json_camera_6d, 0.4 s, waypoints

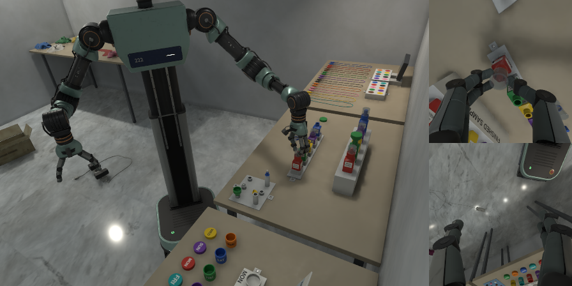R -534 116 1147, 9 83 55, 90 -31 31, 126, tips 0 -75 146, 12 74 147, -12 74 147. L 370 32 1287, 13 86 49, -41 -40 82, 21, tips 0 19 144, 12 -19 146, -12 -19 146. Base. Camera 897, -9 -83 -55
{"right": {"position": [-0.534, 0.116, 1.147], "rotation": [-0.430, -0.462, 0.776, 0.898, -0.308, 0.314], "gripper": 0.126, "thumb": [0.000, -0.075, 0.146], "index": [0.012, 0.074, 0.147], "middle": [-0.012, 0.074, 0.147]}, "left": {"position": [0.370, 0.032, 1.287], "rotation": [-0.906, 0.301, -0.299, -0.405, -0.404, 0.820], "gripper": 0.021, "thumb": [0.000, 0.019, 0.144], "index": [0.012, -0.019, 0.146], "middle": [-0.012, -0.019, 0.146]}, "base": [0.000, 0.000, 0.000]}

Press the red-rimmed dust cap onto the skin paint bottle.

{"right": {"position": [-0.534, 0.115, 1.148], "rotation": [-0.430, -0.461, 0.776, 0.898, -0.308, 0.314], "gripper": 0.126, "thumb": [0.000, -0.075, 0.146], "index": [0.012, 0.074, 0.147], "middle": [-0.012, 0.074, 0.147]}, "left": {"position": [0.368, 0.026, 1.284], "rotation": [-0.906, 0.301, -0.299, -0.405, -0.403, 0.821], "gripper": 0.005, "thumb": [0.000, -0.008, 0.131], "index": [0.012, 0.004, 0.137], "middle": [-0.012, 0.004, 0.136]}, "base": [0.000, 0.000, 0.000]}
